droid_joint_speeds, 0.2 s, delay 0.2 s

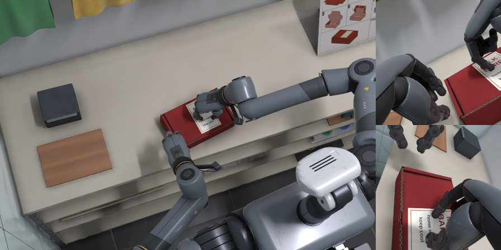R joints 65 50 -89 111 53 -40 28, 498 2 95, -5 -9 -99, 50 86 -10, 12, tips 18 27 123, 25 68 124, 6 44 74, -13 40 66. L joints 0 60 -54 133 -24 -59 91, 440 139 125, 31 -15 -94, -95 -6 -30, 16, tips 17 -31 124, 25 -62 124, 6 -63 124, -13 -40 67. Torso joints 779. Base. Camera -21 435 1779, 29 -20 -94, -42 -90 6

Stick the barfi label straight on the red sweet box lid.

[-0.16, -0.05, 0.01, -0.13, -0.20, 0.18, 0.03, 0.74, 0.000, 0.000, 0.000, 0.000, 0.000, 0.000, 0.000, 0.000, 0.000, 0.000, 0.000, 0.000, -0.13, 0.26, 0.21, 0.02, 0.15, 0.21, 0.08, 0.84, 0.000, 0.000, 0.000, 0.000, 0.000, 0.000, 0.000, 0.000, 0.000, 0.000, 0.000, 0.000, 0.000, 0.000, 0.000, 0.00]
